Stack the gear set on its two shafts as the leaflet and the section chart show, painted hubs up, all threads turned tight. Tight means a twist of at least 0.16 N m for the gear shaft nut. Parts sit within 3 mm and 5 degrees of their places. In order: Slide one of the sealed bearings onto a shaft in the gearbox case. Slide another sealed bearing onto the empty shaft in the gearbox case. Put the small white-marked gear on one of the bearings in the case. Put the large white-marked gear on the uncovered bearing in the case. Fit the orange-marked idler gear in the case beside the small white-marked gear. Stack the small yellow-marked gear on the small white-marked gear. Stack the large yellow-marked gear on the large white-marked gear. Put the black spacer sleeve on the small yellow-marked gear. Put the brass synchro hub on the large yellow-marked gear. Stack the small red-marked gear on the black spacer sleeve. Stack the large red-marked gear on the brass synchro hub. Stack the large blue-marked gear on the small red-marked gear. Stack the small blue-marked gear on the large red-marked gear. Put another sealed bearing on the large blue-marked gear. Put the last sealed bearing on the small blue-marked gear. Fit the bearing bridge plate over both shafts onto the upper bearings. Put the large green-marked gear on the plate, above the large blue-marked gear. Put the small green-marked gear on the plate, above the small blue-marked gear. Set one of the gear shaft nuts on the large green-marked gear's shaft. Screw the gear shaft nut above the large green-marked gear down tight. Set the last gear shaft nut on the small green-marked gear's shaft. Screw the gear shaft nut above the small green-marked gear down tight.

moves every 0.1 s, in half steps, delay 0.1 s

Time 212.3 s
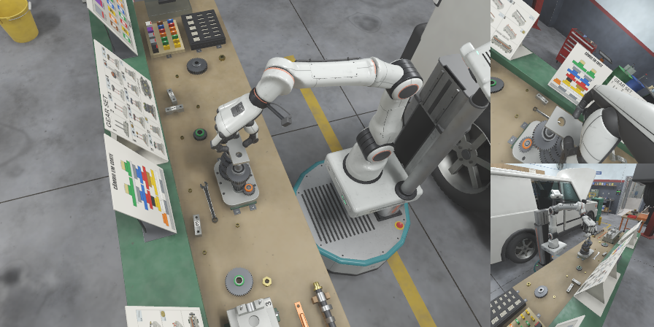C559 R492750415500600500404500472027t522533660i523599660m509564589r485560579l469560573e620712452

R498512504504502486500
R495516504506502482500
R495514504505502483500
R498510504503502490500
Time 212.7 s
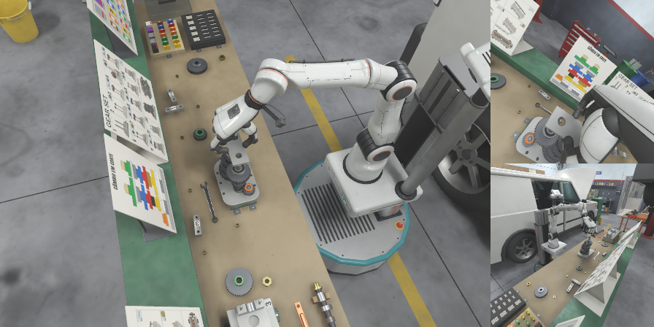C559 R492753416509600503404509473027t522533660i523599660m509564589r485560579l469560573e614713451

R502508503
R503508500
R503508500
R501510502
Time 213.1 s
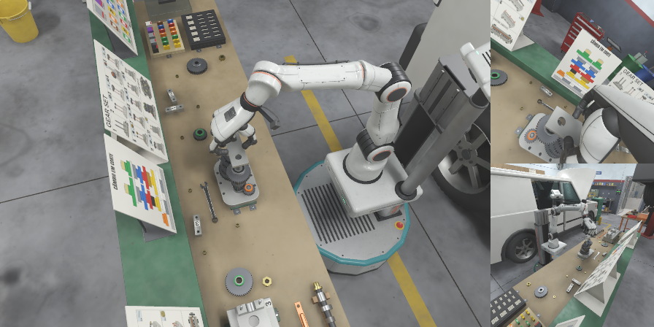C559 R492755416513599503404514474027t522533660i523599660m509564589r485560579l469560573e612713450

R501510502
R501512502
R501512502
R501514502
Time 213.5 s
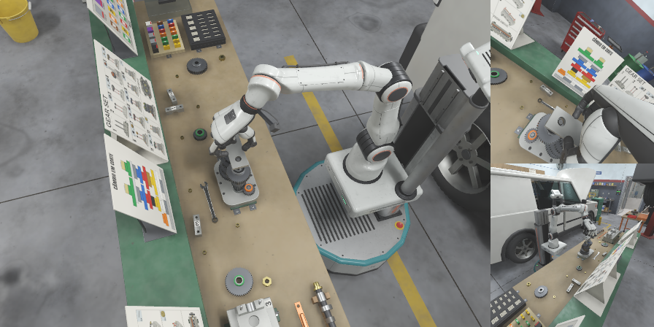C559 R492758416513599504404514474027t522533660i523599660m509564589r485560579l469560573e612713450

R501514502t503520492i502486496
R501514502
R503512500
R503512500503500500500
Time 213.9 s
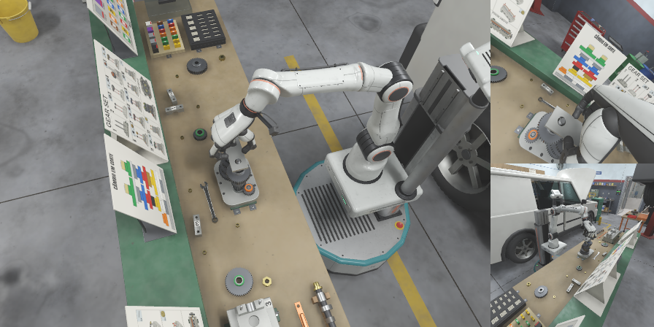C559 R492762416513599504404514474027t523533660i523599660m509564589r485560579l469560573e613713451

R503512500506498501500
R503512500507498502500
R503510500507500502500
R503512500507500502500
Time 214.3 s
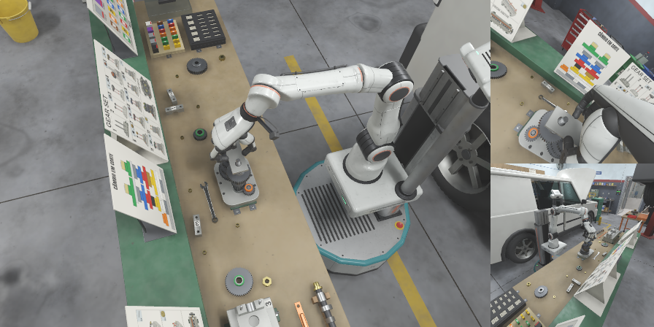C559 R492765416513599507405514474027t523533660i523599660m509564589r485560579l469560573e613713450

R501514502507498502500
R501512502507498502500
R501512502505500503500t501515494i501489497
Rt500505498i500496499
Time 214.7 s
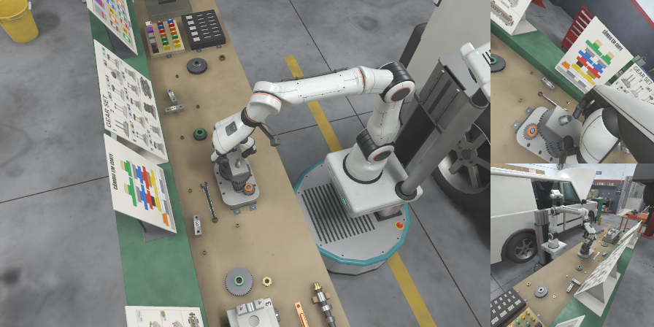C559 R492769416512599512405514474027t523533659i523599660m509564589r485560579l469560573e614713450

Rt499499501i500500501
Rt497500502i499501503
Rt500498504i500502505
Rt499497506i499502506
